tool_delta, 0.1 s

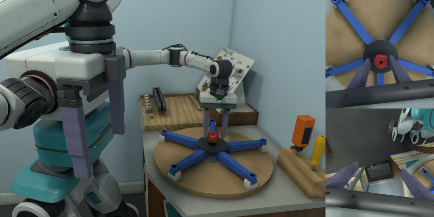R -104 227 368, 0 100 0, 22 0 98, 128. L 201 459 829, -1 100 -1, -100 -1 4, 56. Base. Camera 1350, 0 39 92, 100 0 0

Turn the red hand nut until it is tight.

R500500500 L500500505501499500500 B500500500
